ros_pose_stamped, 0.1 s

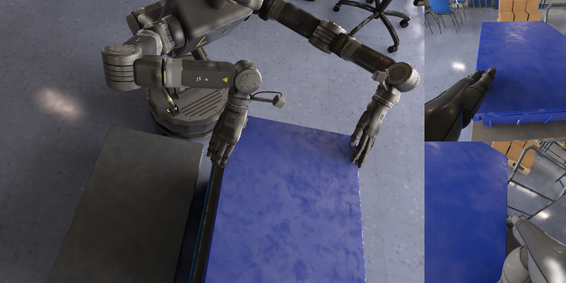R 608 -224 813, 6 16 -99, 48 -87 -11, 96, tips 15 -36 106, 15 133 104, 3 131 108, -13 131 104, -31 124 85. L 765 79 826, -35 -44 -83, -85 51 9, 32, tips 56 -104 75, 27 -143 97, -7 -157 96, -17 -145 98, -40 -122 85. Camera 821 -521 1543, -31 30 -90, 56 82 8
right_pose: {position: {x: 0.6080, y: -0.2236, z: 0.8134}, orientation: {x: -0.966, y: -0.245, z: -0.051, w: 0.070}}
right_gripper: {position: 0.0960}
right_thumb: {thumb_x: 0.0147, thumb_y: -0.0361, thumb_z: 0.1062}
right_index: {index_x: 0.0153, index_y: 0.1328, index_z: 0.1036}
right_middle: {middle_x: 0.0029, middle_y: 0.1306, middle_z: 0.1078}
right_ring: {ring_x: -0.0127, ring_y: 0.1308, ring_z: 0.1043}
right_little: {little_x: -0.0306, little_y: 0.1239, little_z: 0.0849}
left_pose: {position: {x: 0.7649, y: 0.0787, z: 0.8257}, orientation: {x: 0.482, y: -0.825, z: 0.107, w: 0.274}}
left_gripper: {position: 0.0317}
left_thumb: {thumb_x: 0.0557, thumb_y: -0.1035, thumb_z: 0.0749}
left_index: {index_x: 0.0268, index_y: -0.1431, index_z: 0.0968}
left_middle: {middle_x: -0.0071, middle_y: -0.1573, middle_z: 0.0958}
left_ring: {ring_x: -0.0174, ring_y: -0.1446, ring_z: 0.0979}
left_little: {little_x: -0.0399, little_y: -0.1224, little_z: 0.0850}

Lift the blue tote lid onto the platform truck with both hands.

right_pose: {position: {x: 0.6117, y: -0.2148, z: 0.8151}, orientation: {x: -0.958, y: -0.273, z: -0.051, w: 0.071}}
right_thumb: {thumb_x: 0.0154, thumb_y: -0.0360, thumb_z: 0.1061}
right_index: {index_x: 0.0299, index_y: 0.1213, index_z: 0.1122}
right_middle: {middle_x: 0.0038, middle_y: 0.1303, middle_z: 0.1078}
right_ring: {ring_x: -0.0126, ring_y: 0.1301, ring_z: 0.1048}
right_little: {little_x: -0.0309, little_y: 0.1244, little_z: 0.0839}
left_pose: {position: {x: 0.7526, y: 0.0663, z: 0.8217}, orientation: {x: 0.450, y: -0.842, z: 0.089, w: 0.284}}
left_gripper: {position: 0.0167}
left_thumb: {thumb_x: 0.0558, thumb_y: -0.1035, thumb_z: 0.0748}
left_index: {index_x: 0.0267, index_y: -0.1437, index_z: 0.0964}
left_middle: {middle_x: 0.0113, middle_y: -0.1439, middle_z: 0.1114}
left_ring: {ring_x: -0.0167, ring_y: -0.1445, ring_z: 0.0980}
